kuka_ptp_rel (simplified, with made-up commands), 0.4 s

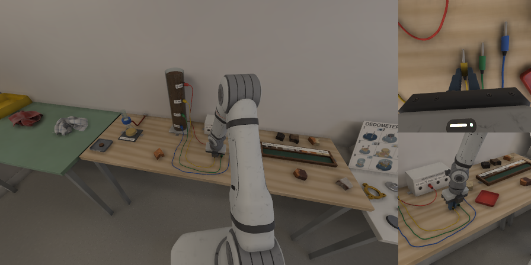R joints 2 42 116 -38 8 54, 588 -37 19, 27 -9 -96, -33 -95 0, 14. Torso joints 497. Camera 7 139 755, 73 -10 -67, -13 -99 0

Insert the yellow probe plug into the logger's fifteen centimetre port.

PTP_REL {A1 3.38, A2 -3.46, A3 -3.88, A4 20.69, A5 6.12, A6 -24.12}
GRIP(0.0)
